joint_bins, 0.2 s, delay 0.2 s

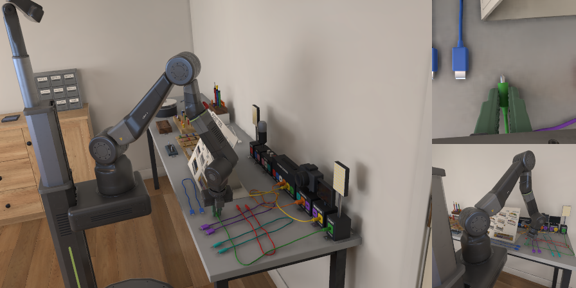R joints 32 55 95 27 42 -140, 404 -203 816, 3 34 -94, 100 -6 0, 10. Torso joints 513. Base. Camera 25 -1458 1619, 28 89 -37, 94 -33 -7

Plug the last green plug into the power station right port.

126 107 129 131 136 168 0 128 128 128 128
